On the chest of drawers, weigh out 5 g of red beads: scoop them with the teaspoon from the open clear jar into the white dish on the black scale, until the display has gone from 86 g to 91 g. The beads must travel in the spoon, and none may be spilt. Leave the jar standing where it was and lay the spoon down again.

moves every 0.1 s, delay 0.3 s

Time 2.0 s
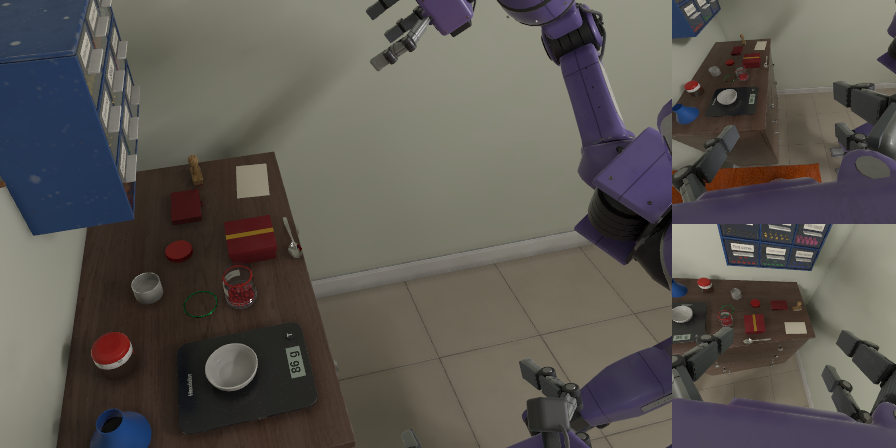C543 R515601469424564511510495599128e613613505 L534633319480553583594487532128e604660249

hold
R500501500
Re503497501 L500501500e502499500
Re505494501 Le503497500
R500500500e507491501 Le505496500
Re508489502 L500501500e506495500
Re510487502 Le507493500
R500501500e511485502 Le507493500
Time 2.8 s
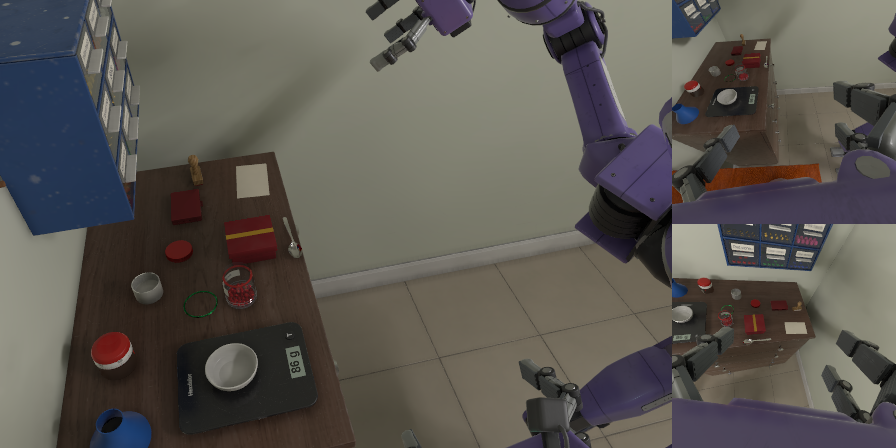C543 R515601469423563511510495599128e614611506 L534633319480553583594486532128e604659248

Re511484502 Le508492500
Re511483502 Le508491500
Re511482501 Le508491500
Re510483501 Le508491500
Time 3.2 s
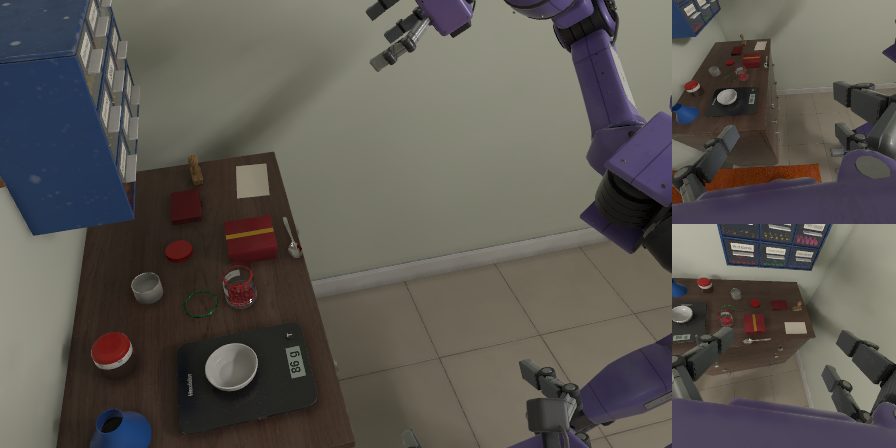C543 R514601469424564511510495599128e618606506 L534633319480553583594486532128e607656249

Re508484502 Le507491501
Re508483502 Le507491501
Re508484501 Le506491501
R501500500e506486501 L500500500e505493501
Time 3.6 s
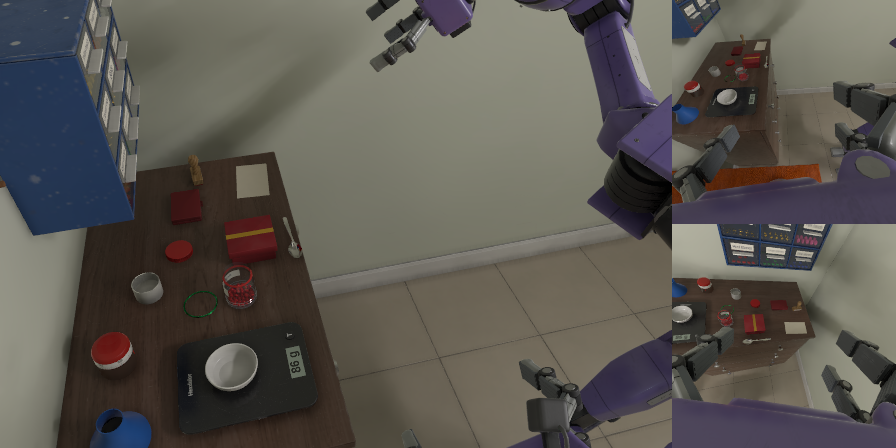C543 R514601469424563511510495599128e623598507 L534633319480552583594487532128e611652249

Re504489501 Le504494501
R500499500 L500499500
Re502495500 Le502496500
R500499500
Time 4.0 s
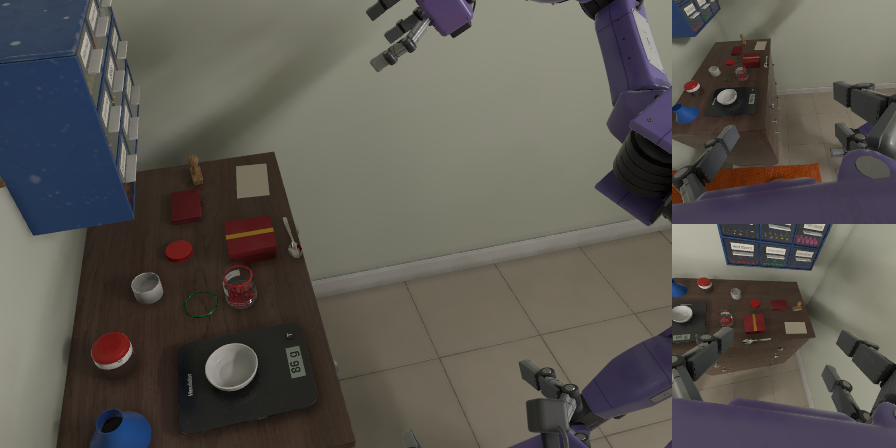C543 R515601469424564511510495599128e626591508 L534634319480552583594487532128e613649249

hold
hold
hold
R495503502500496499460 L496501504500499500460
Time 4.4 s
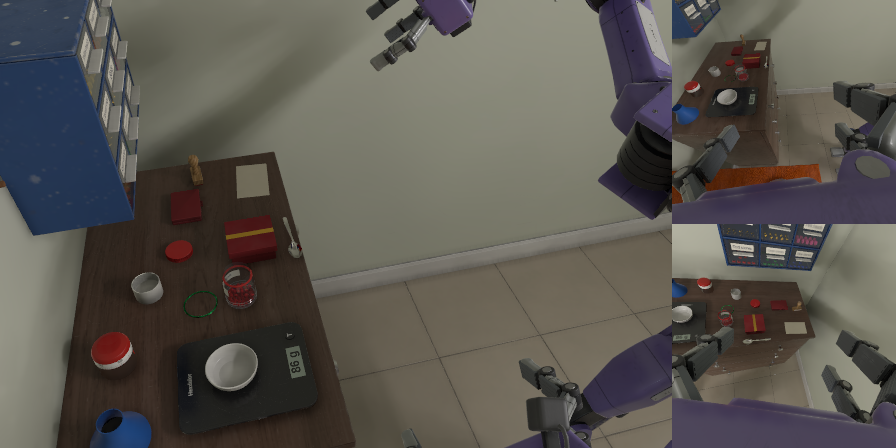C543 R515601469424564511510495599128e627588508 L534633319479553583594487532128e614647249

R490509504500491498460 L490503509501497500460
R483517508500484497460 L482507517502495499460
R477524511500478496500 L475510524502493499500
R471530513501473495500 L469513529502491499466
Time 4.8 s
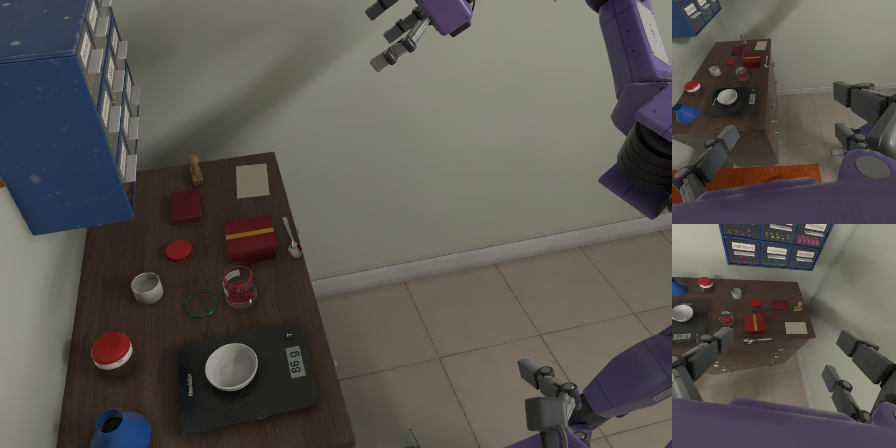C543 R514601469424564509508495600128e627589508 L533634319479553582594486532128e614647250

R468534514502469494460 L465515533502489499500
R466536514503467493460 L464516535502489499500
R466537513504466493460 L465517535502490499500
R468539510506466493460 L466518535502490500500
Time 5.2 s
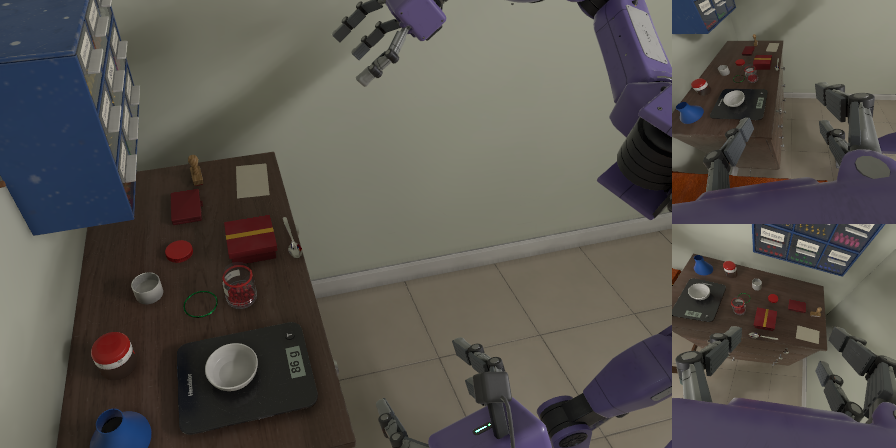C543 R504612473429569485475495597105e624592509 L522638329472551581590484541088e608650253

R469540508508467493460 L467519536502490501500
R470541505510467493460 L468520537501491501500
R472543503512468494460 L469520537501492501500
R474545499514469495474e433513460 L471521538500493502500
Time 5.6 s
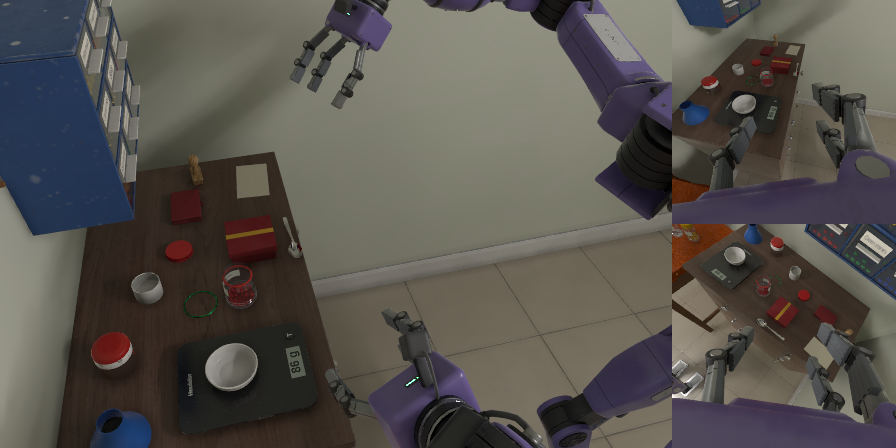C543 R489628479453578458429496570081e601596507 L507646345460549578582481554087e598654261

R477545495517470496500 L473521539499494503500
R481543488519472497500 L474521539497494503500
R485545484521474498500 L475521539496494503500
R489543481521478500500 L475521541495496505500
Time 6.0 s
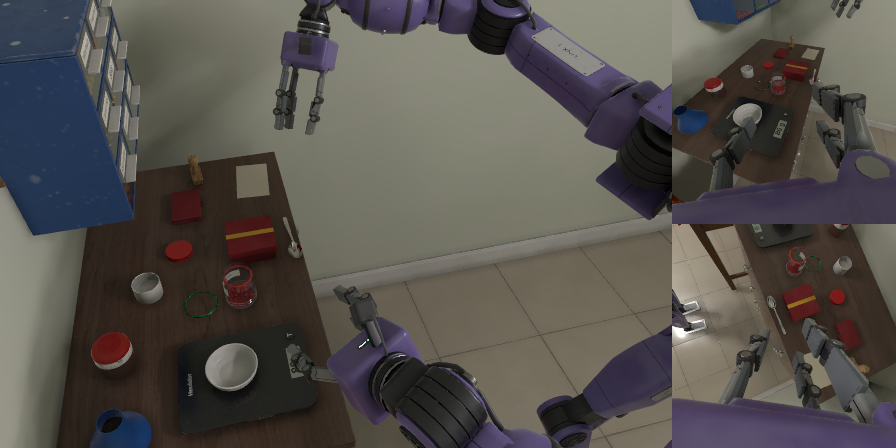C543 R477648480485588455404497526036e569602493 L493655361451548573575481563087e587658272

R494541479520483501500 L476521540494497505500
R498537481516488502500 L477520538494497505500
R500533484512492502500 L476520535495497505500
R500527491507496501500 L477519529496498504500
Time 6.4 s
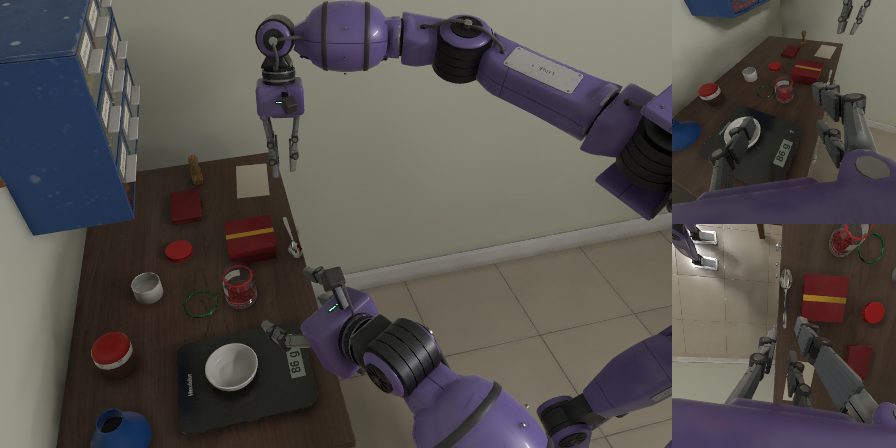C543 R470667472501598480401498486022e553608478 L481665379443549566571489569087e578661287

R499521496 L480516524
R500513499500500501500 L484514517499499501500
R500506499 L488509511
R501502500500500500500 L494504505
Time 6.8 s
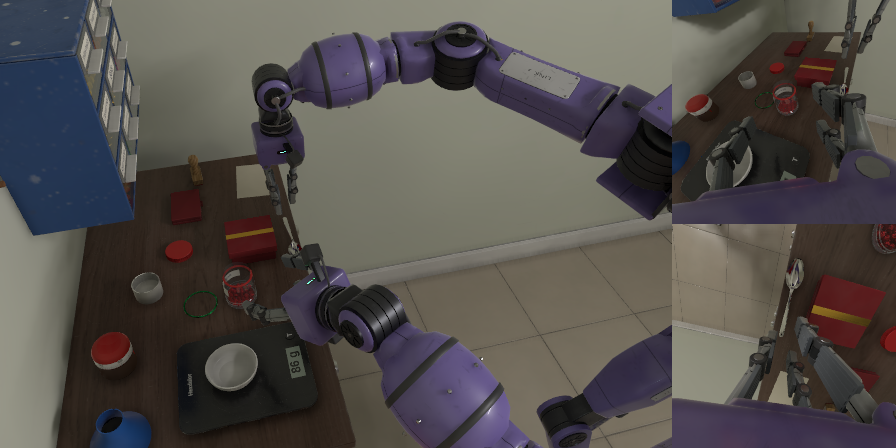C543 R469682465500600500404500472022e552610477 L471673395438550561570499572087e570661303

hold
R500500500
hold
hold
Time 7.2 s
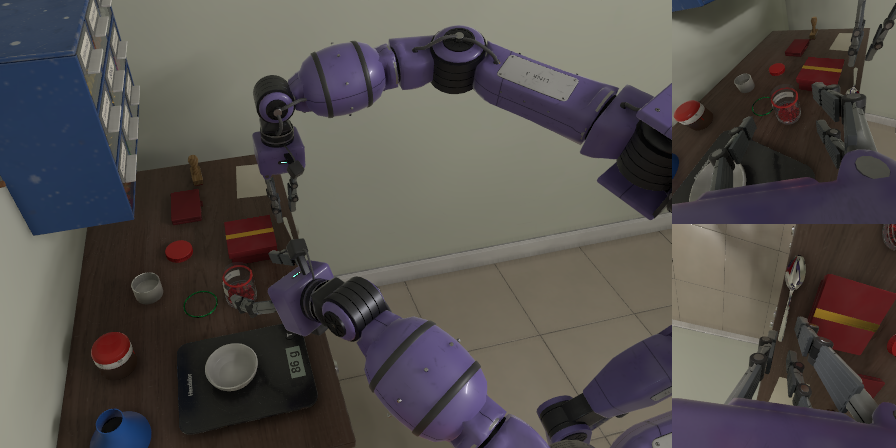C543 R469686465500600500404500472022e552612477 L465678400437550560569500572087e568661310

R501507499 L497503503
R501515499 L492507508
R501521500 L486512514
R500522500 L481515518
R501517499 L481516519
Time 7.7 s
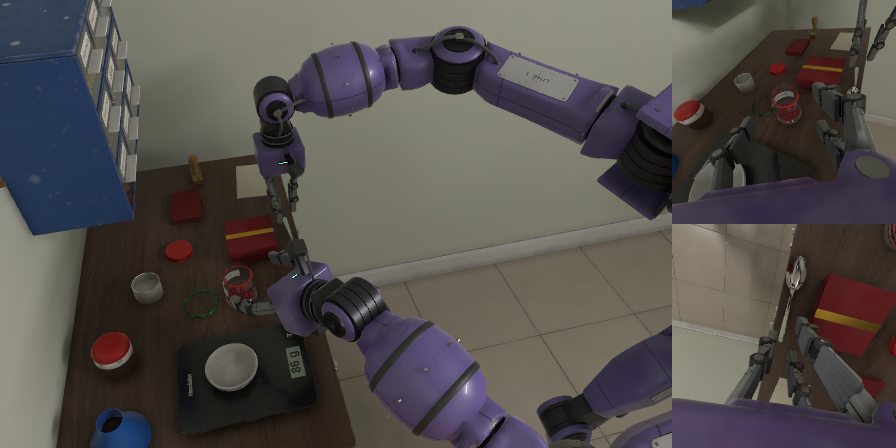C543 R469687465500600500404500472022e552612477 L465678401437550560569500572087e568661311

R500510500 L482515518
R500505500e499499498 L485511515
R500502500 L489508511
L492505507
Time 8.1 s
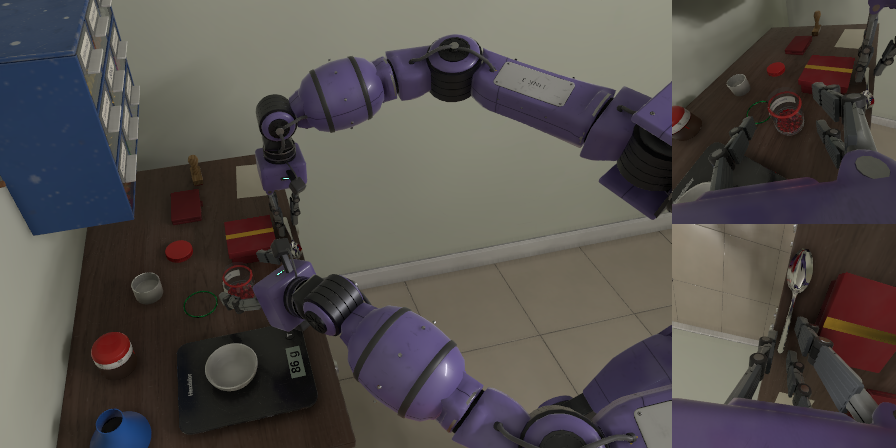C543 R469696465500600500404500472022e551616477 L457685408438550560569500572087e565659323

L496505504
L498501502
hold
hold
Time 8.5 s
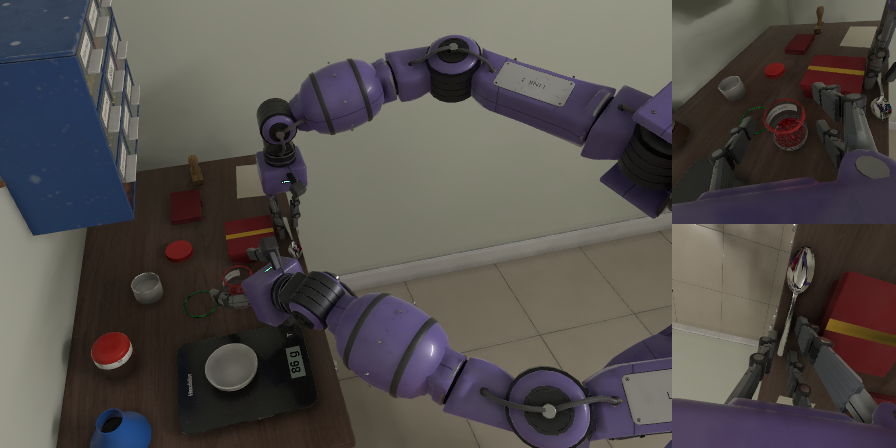C543 R470697465500600500404500472022e551616476 L452689413437550560569500572087e564656334

R500501500
R500503500
hold
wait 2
R500503500500500500490 L499500500500500500460
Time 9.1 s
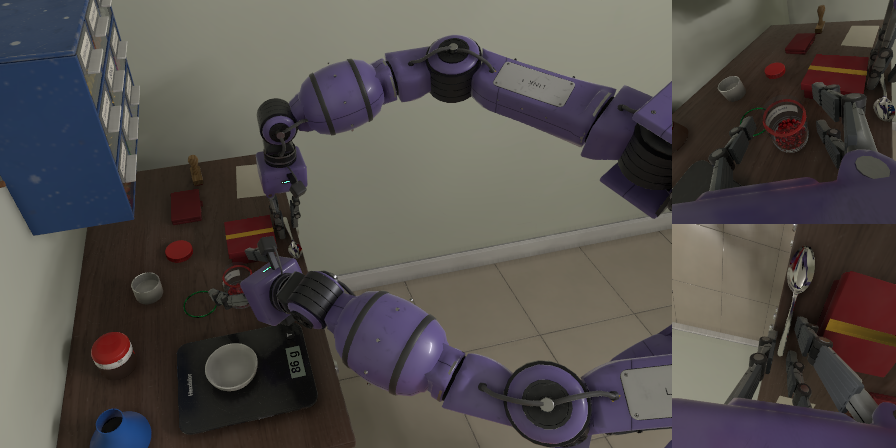C543 R469698465500600500404500472022e551616476 L452689414437550560569500572087e563656335

R500503500500500500490 L499500500500500500460
R500503500500500500490 L500500501500500500460
hold
R500502500500500500487
L499500500500500500463
hold
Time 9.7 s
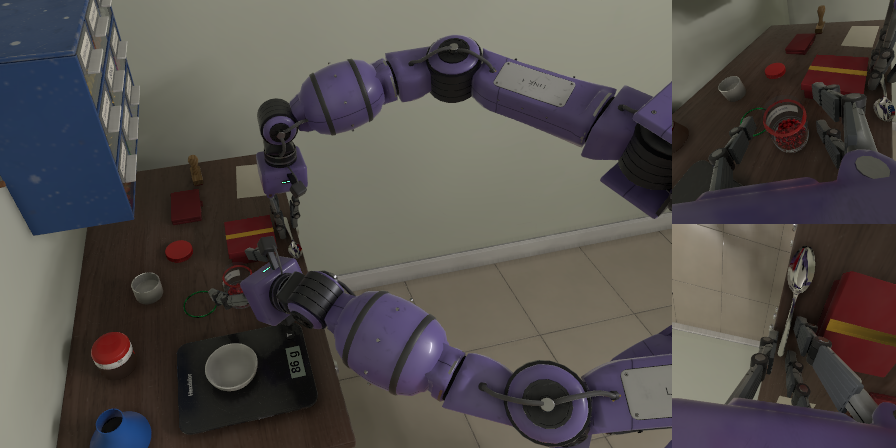C543 R470698465500600500404500472013e551616476 L452689414437550560569500573087e563656335

L500500500
hold
hold
hold
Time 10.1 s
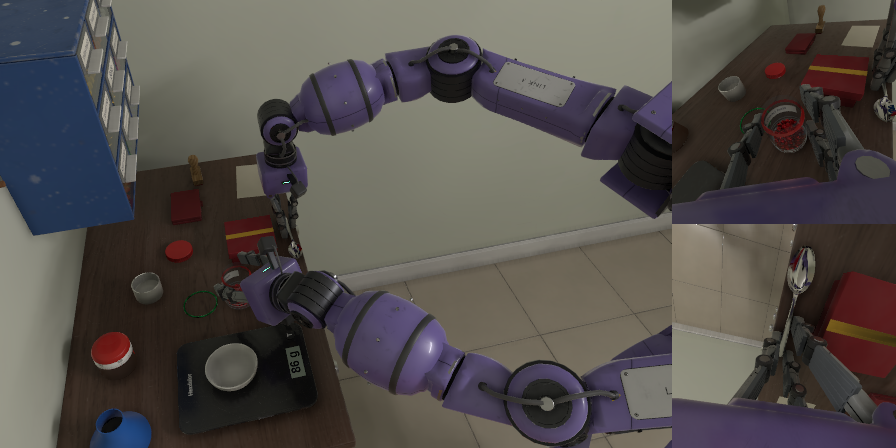C543 R470698465500600500404500472009e551616476 L451689414437550560569500573056e563656335

hold
R500497500 L500496499
R500492500 L502490498
R501483498500501500500 L505484495499502501500
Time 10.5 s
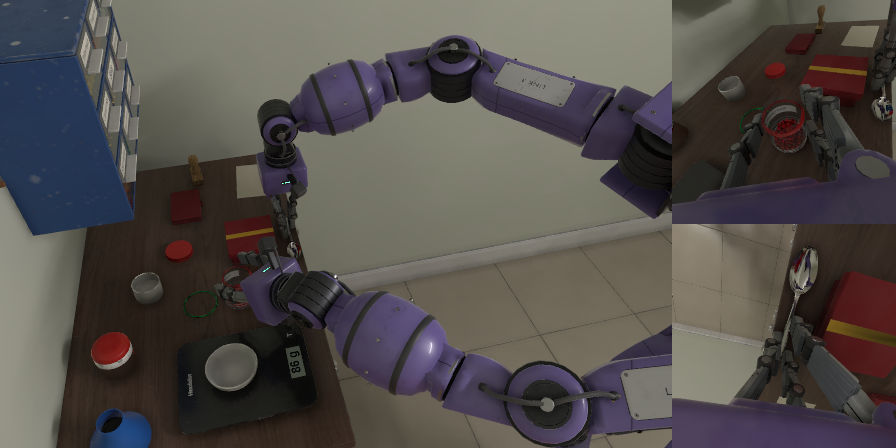C543 R469698465500600500404500472008e551616476 L452689414437550560569500573056e563656335

R504476494501503500500 L509480491498505503500
R509471487502507499500 L514479485497510507500
R513470480504512499500 L520480479496514510500
R518472472505517499500 L524484473494519513500
